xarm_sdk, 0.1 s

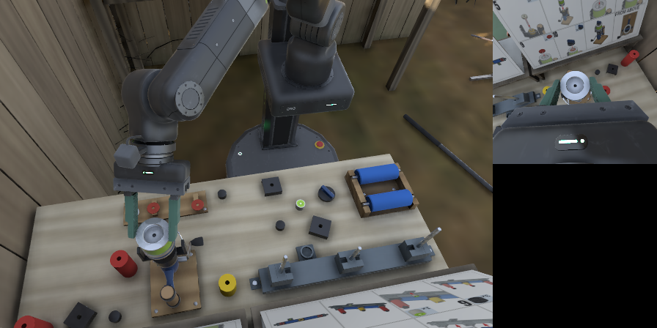R 629 -438 216, 68 -15 -72, -22 -98 0, 56. Camera 868 -321 750, -55 9 -83, 14 99 1
arm.set_servo_cartesian([628.7, -437.9, 216.5, 179.9, -43.9, -12.6])
arm.set_gripper_position(434)

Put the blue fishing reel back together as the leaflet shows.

arm.set_servo_cartesian([628.0, -437.7, 211.2, 179.9, -43.9, -12.6])
arm.set_gripper_position(357)
